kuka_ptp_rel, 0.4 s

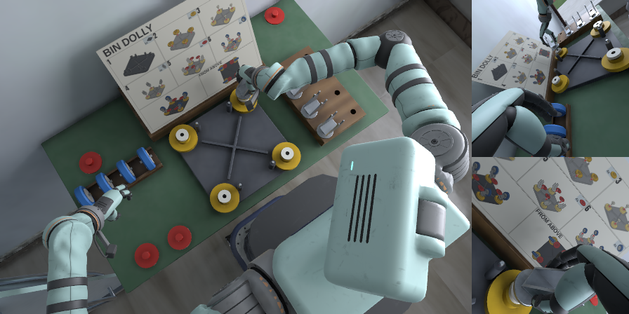R joints 64 46 -71 108 60 -90 107, 506 -109 117, 1 -1 -100, 100 0 1, 31, tips 13 17 104, 20 60 105, 6 60 105. L joints 3 89 -6 113 125 -61 -23, 383 363 189, 0 -1 -100, -57 82 0, 36, tips 13 -15 104, 20 -64 105, 6 -64 105. Torso joints 295. Base. Camera 125 196 1089, 22 -15 -96, -57 -82 0

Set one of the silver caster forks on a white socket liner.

R: PTP_REL {A1 -1.99, A2 -1.47, A3 -1.06, A4 -1.73, A5 -3.81, A6 1.56, A7 -0.06}
R: GRIP(17.0)
R: SET_thumb({thumb_x -2.4, thumb_y -20.2, thumb_z 7.8})
R: SET_index({index_x 1.6, index_y 11.2, index_z 3.0})
R: SET_middle({middle_x 0.8, middle_y 10.3, middle_z 4.0})
L: PTP_REL {A1 -0.05, A2 0.00, A3 0.03, A4 -0.01, A5 0.03, A6 0.00, A7 -0.04}
L: GRIP(36.0)
